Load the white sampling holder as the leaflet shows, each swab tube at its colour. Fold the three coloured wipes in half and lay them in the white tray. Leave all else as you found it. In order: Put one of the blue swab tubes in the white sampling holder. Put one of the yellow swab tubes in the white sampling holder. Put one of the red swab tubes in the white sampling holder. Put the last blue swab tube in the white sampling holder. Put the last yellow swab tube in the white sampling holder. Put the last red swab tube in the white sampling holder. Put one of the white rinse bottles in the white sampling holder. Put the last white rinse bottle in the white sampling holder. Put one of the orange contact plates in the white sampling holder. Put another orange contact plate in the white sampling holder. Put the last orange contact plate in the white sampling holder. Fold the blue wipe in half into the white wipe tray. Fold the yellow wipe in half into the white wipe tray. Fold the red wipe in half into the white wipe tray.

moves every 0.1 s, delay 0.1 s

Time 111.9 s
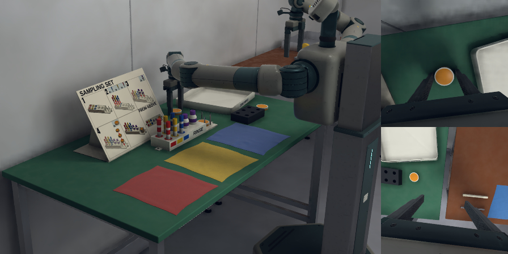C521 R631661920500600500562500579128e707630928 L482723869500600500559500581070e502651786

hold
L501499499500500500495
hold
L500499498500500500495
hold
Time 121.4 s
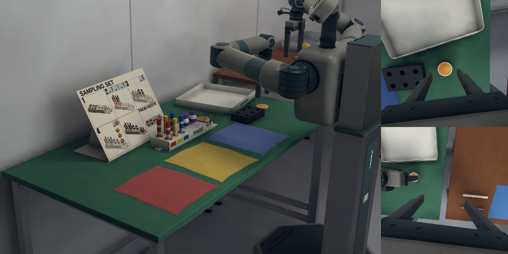C521 R631662920500600500562500579128e706631929 L590707887499600499558501581079e535639822

L501531499
L501530499
L500526499
L500520498
L500511498
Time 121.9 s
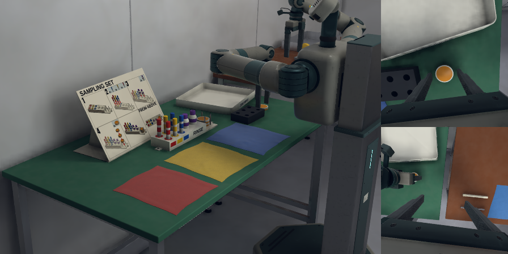C521 R631661920500600500562500579128e707630929 L591720887500600500559501581079e535647823

hold
hold
L500499499
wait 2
L500499499500500499495
hold
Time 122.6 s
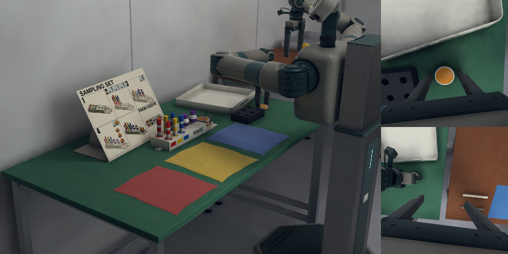C521 R631661920500600500562500579128e707630929 L590723887499600500559500581079e535649823

L500499499500500500495
hold
L500499499500500500495
hold
L500499498500500500495
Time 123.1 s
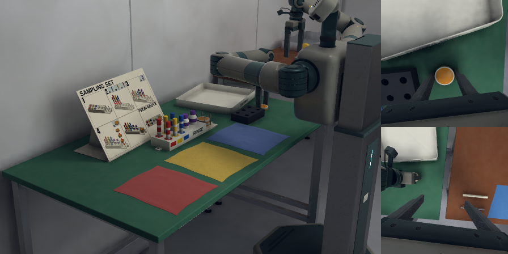C521 R631661920500600500562500579128e707630929 L590723887500600500559500581063e535649822

hold
L501499498500500500495
L501499499
hold
hold
L500499499501500500495
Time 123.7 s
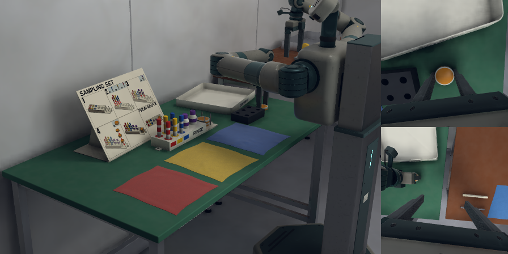C521 R631661920500600500562500579128e707630929 L590723887500600499559500581056e535649822

hold
hold
hold
L500492499
L500483499
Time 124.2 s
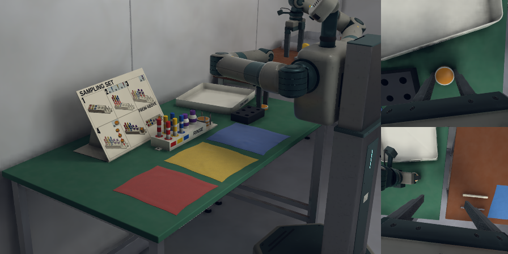C521 R631661920500600500562500579128e707630929 L590723887500600500559500581056e534649822

L500471499
L500462498
L498455497
L495453494
L486458487
